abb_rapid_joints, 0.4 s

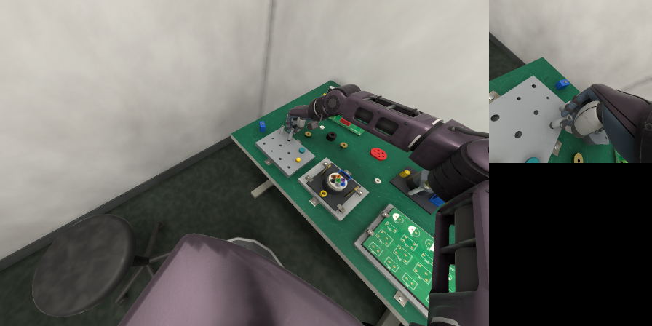R joints 90 13 -101 74 98 -43 -10, 557 98 824, 0 0 -100, 39 92 0, 4, tips 13 30 104, 20 44 105, 5 47 105, -8 34 52, -18 33 47. Torso joints 545. Base. Camera 112 34 1252, 47 28 -84, 51 -86 0
MoveAbsJ [89.5,13.1,-100.6,73.6,98.3,-42.8,-9.7], vmax, fine, tool0;
g_MoveTo 3.7;
Set_thumb [13.1,29.6,104.1];
Set_index [20.4,44.3,105.2];
Set_middle [5.0,47.5,105.3];
Set_ring [-8.4,33.8,52.4];
Set_little [-17.6,33.0,47.4];
Set_torso [544.8];
Set_base [0.0,0.0,0.0];

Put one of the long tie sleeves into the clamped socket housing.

MoveAbsJ [97.9,19.9,-98.7,82.9,101.8,-48.1,-6.5], vmax, fine, tool0;
g_MoveTo 0.0;
Set_thumb [13.6,36.2,102.1];
Set_index [19.6,42.1,104.3];
Set_middle [5.0,42.6,103.4];
Set_ring [-8.4,34.3,49.4];
Set_little [-17.6,33.1,45.1];
Set_torso [546.6];
